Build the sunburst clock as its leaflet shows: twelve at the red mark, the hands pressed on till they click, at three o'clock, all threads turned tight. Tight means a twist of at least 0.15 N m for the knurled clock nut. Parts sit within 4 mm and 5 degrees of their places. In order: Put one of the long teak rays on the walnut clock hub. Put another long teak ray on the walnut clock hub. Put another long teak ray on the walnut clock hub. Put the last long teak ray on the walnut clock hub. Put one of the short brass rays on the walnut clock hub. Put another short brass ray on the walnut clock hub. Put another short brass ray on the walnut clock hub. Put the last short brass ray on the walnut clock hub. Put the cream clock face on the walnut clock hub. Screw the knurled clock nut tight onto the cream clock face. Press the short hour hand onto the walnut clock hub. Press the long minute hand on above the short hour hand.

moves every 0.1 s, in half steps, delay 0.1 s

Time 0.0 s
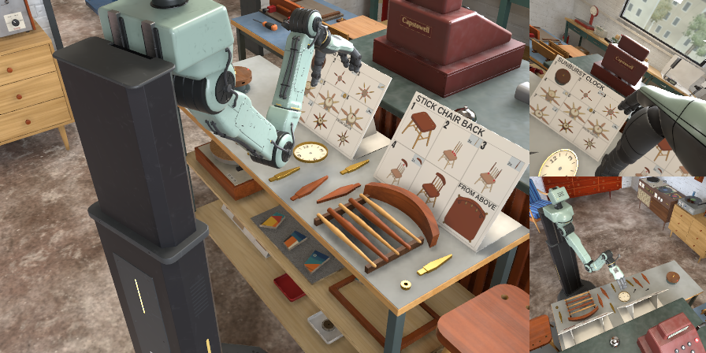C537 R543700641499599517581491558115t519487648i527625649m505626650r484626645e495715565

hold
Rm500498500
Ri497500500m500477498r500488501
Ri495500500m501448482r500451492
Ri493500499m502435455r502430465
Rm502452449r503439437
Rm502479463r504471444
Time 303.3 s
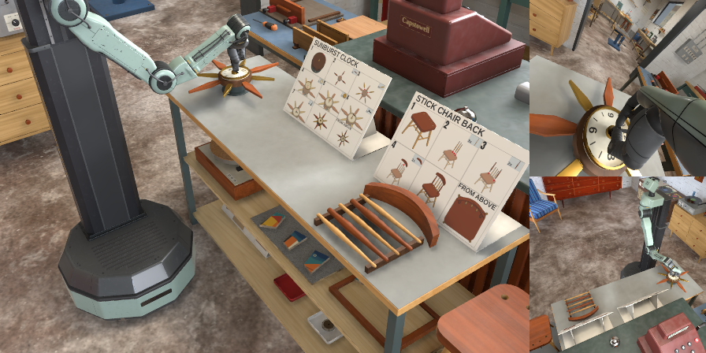C537 R459759777501600502485498599001t523542629i525569631m508555576r487551567e396732712

R500520500
R498522498
R498526498t502522488i504479487
R500528498
R500526498
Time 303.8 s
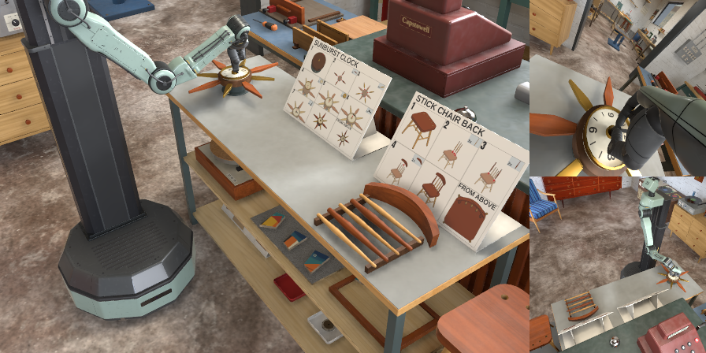C537 R459759777502600502485498599001t523541628i525569630m508555576r487551567e396732712

R500522498
R500514498
R500506498
R500504498
hold
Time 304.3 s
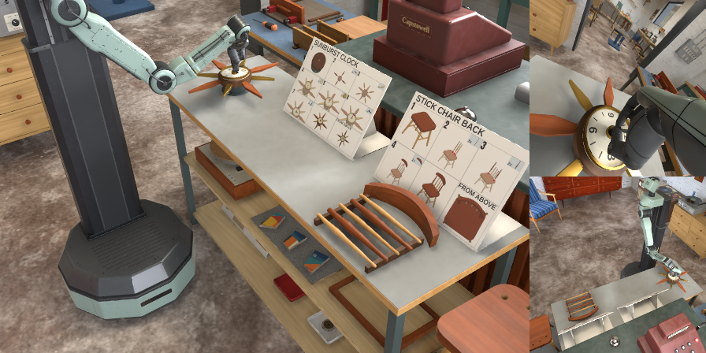C537 R459759777501600502485498599001t523541628i525569630m508555576r487551567e396732712

hold
R500500500
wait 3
Rt501514493i502487493
Rt500502499i500497499
Rt500499500i500501500
hold
Rt500499500i500501500
Rt500499500i500501500
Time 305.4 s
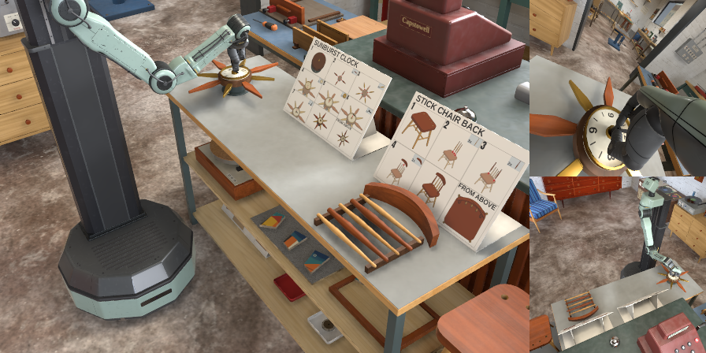C537 R459759777501600502485499599004t523540629i524570631m508555576r487551567e396732712

Rt500495500i500504500
Rt500491501i499510499m500499506r500498505
Rt500492500m500499507r500499506
Rt499498500i499505500m500500507r500500508
Rm499500507r500499507
Ri500499500m499499506r500499506
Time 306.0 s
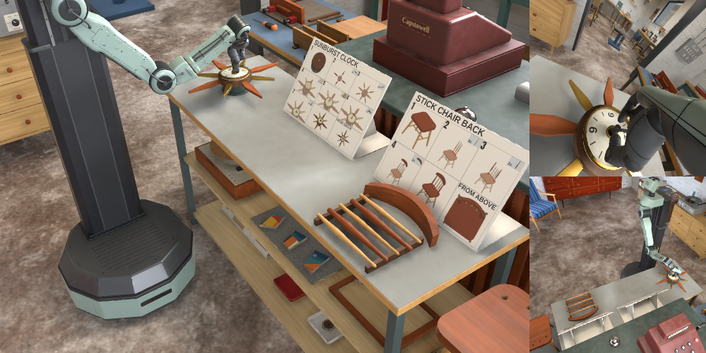C537 R459759777501600502485499599016t523532629i523580630m508554582r487550573e396732712

Rm500499505r500498504
Rm500500502
Rm500500502
R500490500
R500468498500502500500
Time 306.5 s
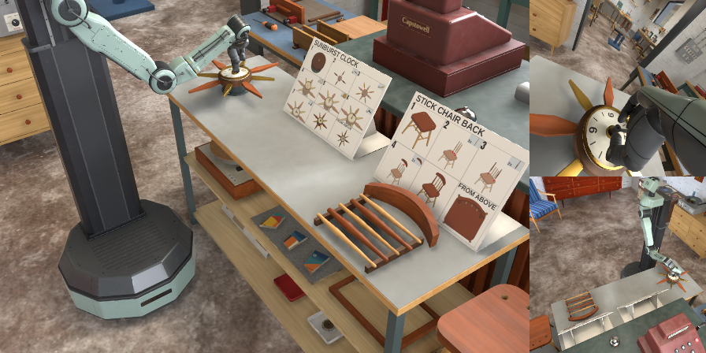C537 R459758777501600502485499599013t522534629i523579630m508553589r487548580e396732712

R505454494502508500500t500497500i499503500
R511456489506520499500t500493500i499506500
R516466484510528497500t500490501i499509500
R518472480512532497500
R518472480512534497500t500496500
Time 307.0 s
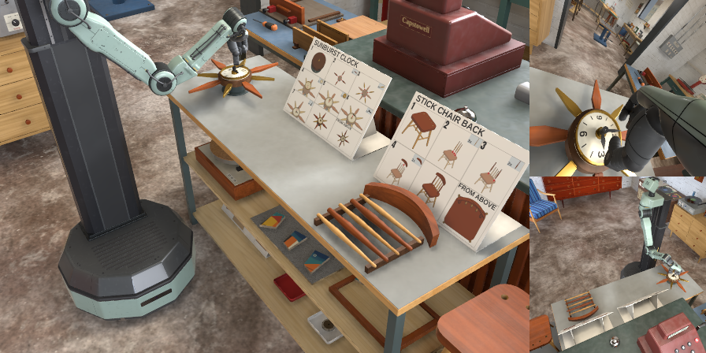C537 R463747774504600508505492600026t522525630i522587630m508553590r487548580e395734709

R520474480512534497500t500499499
R520474482512534497500
R518474482510534497500
R518472482511536495500
R518474482513536495500
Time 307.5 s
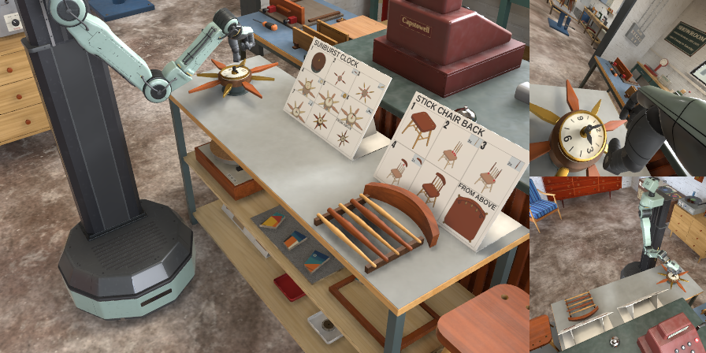C537 R469740770511598517537480591027t522524629i522588630m508553590r487548580e390738705

R518474482512534497500
R518474482510532497500
R518474484511530495500
R516480488508526497500
R509486491506520499500
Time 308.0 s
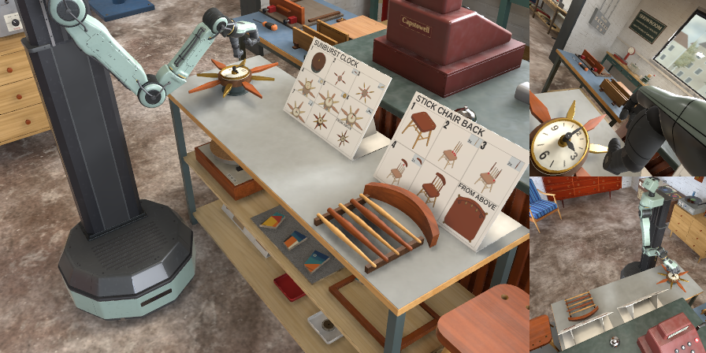C537 R474733765519595523561470574027t522524629i522589630m508553590r487548580e386741703

R505492494502510498500
R502498498500504498500
hold
R500500500
hold
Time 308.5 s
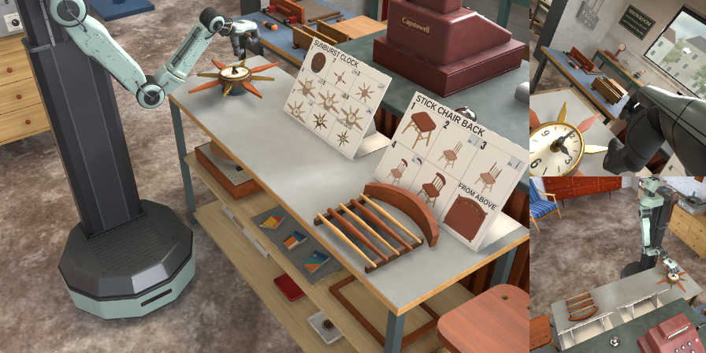C537 R475732765521595523564469570027t522524629i522589630m508553590r487548580e385741703

hold
hold
hold
hold
hold
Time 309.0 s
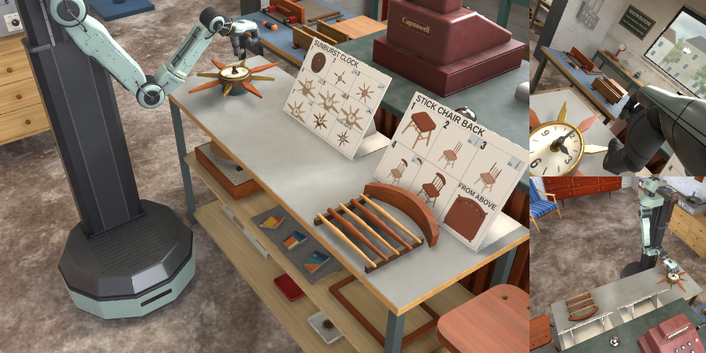C537 R475732765521595523564469570027t522524629i522589630m508553590r487548580e385741703

hold
hold
hold
hold
hold
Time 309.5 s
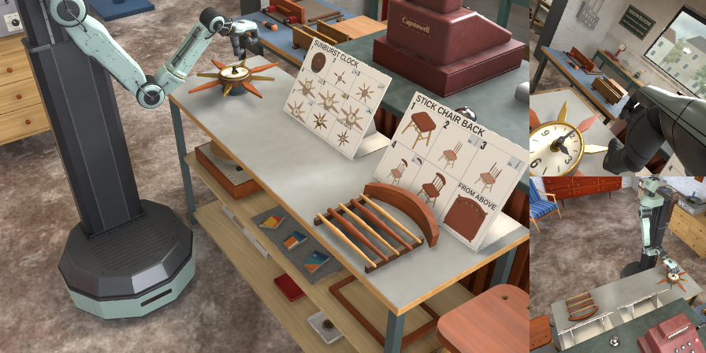C537 R475732765521595523564469570027t522524629i522589630m508553590r487548580e385741703

done
